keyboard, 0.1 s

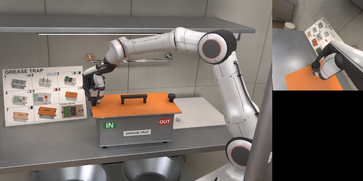R -171 540 1193, 0 100 0, -80 0 60, 18, tips 20 39 177, 22 93 178, 9 63 98, -14 59 88, -31 57 79. Base. Camera 761, 2 38 92, 100 -5 0

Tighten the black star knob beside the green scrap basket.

> z6 thumb -1 0 0
